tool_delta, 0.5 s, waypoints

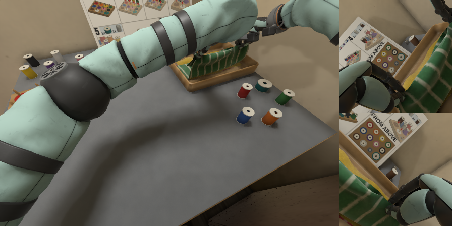R 255 230 473, -7 98 20, -32 -21 92, 0, tips 14 37 102, 18 49 106, 4 48 105. L 95 227 407, -4 98 21, 16 22 -96, 0, tips 13 -37 102, 18 -47 105, 3 -47 104. Base. Head 0 28. Camera 314, 0 80 60, 100 0 0

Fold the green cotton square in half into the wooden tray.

R498470514504501499500t504530480i498472484m499489494 L507528511496500499500t505471481i497525486m501509495 B500500500
